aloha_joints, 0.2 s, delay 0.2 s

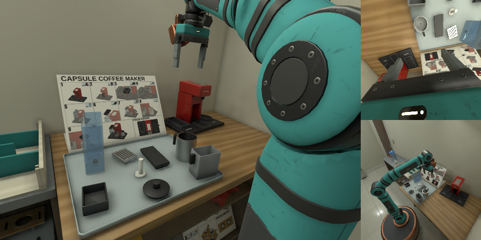R joints 30 -6 79 1 105 -23, 502 -253 1213, 4 -1 -100, 12 99 0, 99. Camera 28 239 1250, 66 -67 -34, -68 -73 9
[0.528, -0.100, 1.376, 0.016, 1.826, -0.407, 0.90]

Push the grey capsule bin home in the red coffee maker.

[0.423, -0.298, 1.684, -0.060, 1.519, 0.221, 0.72]
